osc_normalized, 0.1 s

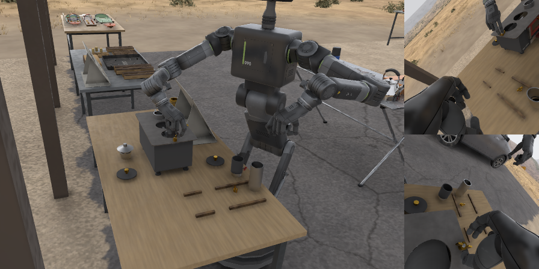R 510 -112 224, 0 0 -100, -20 98 0, 34, tips 15 22 124, 23 71 126, 6 71 125, -10 41 66, -21 39 60. L 448 340 341, 0 -1 -100, -70 71 0, 24, tips 17 -20 107, 16 -73 108, 6 -43 75, -10 -40 66, -22 -39 60. Base. Camera 1483 756 883, -72 -53 -45, -61 79 4

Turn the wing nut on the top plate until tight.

[0.000, -0.003, -0.015, -0.001, 0.001, 0.048, 0.29, 0.000, 0.000, 0.000, 0.000, 0.000, 0.000, 0.000, 0.000, 0.000, 0.000, 0.000, 0.000, 0.000, 0.000, 0.000, 0.000, 0.000, 0.000, 0.000, 0.000, 0.000, 0.51, 0.000, 0.000, 0.000, 0.000, 0.000, 0.000, 0.000, 0.000, 0.000, 0.000, 0.000, 0.000, 0.000, 0.000, 0.000, 0.000, 0.000, 0.000]
